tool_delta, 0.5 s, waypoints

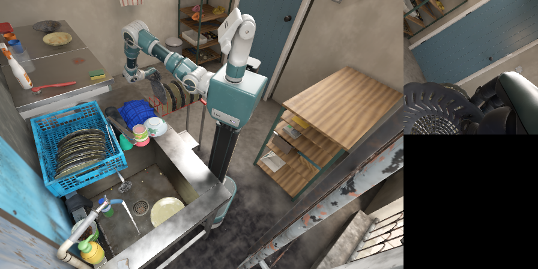R -226 849 1210, 52 82 25, 31 -45 84, 0, tips 16 43 123, 21 58 124, 3 50 125, -12 49 122, -28 52 110. Base. Camera 1251, 7 75 66, 100 -9 0

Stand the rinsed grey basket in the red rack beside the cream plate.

R520468553503507503501t493520490i500488495m503483489r500501500l500500500 B500500501
